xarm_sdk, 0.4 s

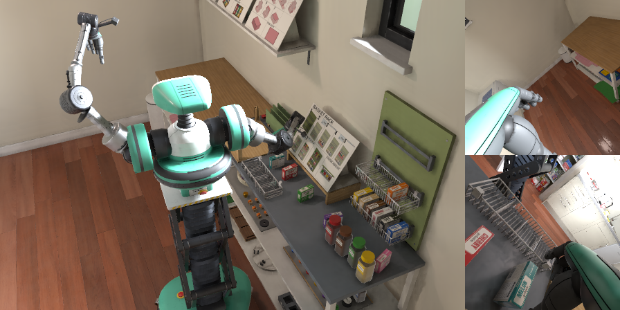R 328 -550 115, 21 3 -98, -13 99 0, 69, tips 15 -10 123, 15 104 124, 6 43 74, -10 40 66, -22 39 59. L 393 268 793, 0 0 -100, -100 0 0, 96, tips 15 12 123, 21 -106 124, 4 -106 125, -13 -107 122, -28 -104 102. Base. Camera -1457 252 1543, 77 -23 -60, -32 -95 -4
right.set_servo_cartesian([327.6, -550.0, 114.8, 180.0, 12.0, -172.4])
right.set_gripper_position(612)
right.move_thumb(15.1, -10.5, 123.5)
right.move_index(15.2, 104.0, 124.3)
right.move_middle(6.4, 43.3, 73.9)
right.move_ring(-9.8, 40.4, 66.2)
right.move_little(-21.6, 39.2, 59.2)
left.set_servo_cartesian([393.1, 267.6, 793.0, 179.9, 0.0, -89.9])
left.set_gripper_position(850)
left.move_thumb(15.0, 12.0, 123.1)
left.move_index(21.1, -105.7, 124.2)
left.move_middle(4.0, -106.2, 125.3)
left.move_ring(-12.6, -106.9, 121.5)
left.move_little(-28.2, -104.4, 102.2)
base.move(0.0, 0.0, 0.0)

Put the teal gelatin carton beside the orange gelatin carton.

right.set_servo_cartesian([327.3, -548.2, 87.5, 179.6, 12.4, -173.1])
right.set_gripper_position(610)
right.move_thumb(15.2, -10.7, 123.5)
right.move_middle(6.2, 43.5, 73.6)
right.move_ring(-9.9, 40.6, 65.4)
right.move_little(-21.2, 38.8, 59.0)
left.set_servo_cartesian([393.0, 267.5, 793.0, 179.9, 0.0, -89.9])
base.move(-0.1, 0.0, 0.0)
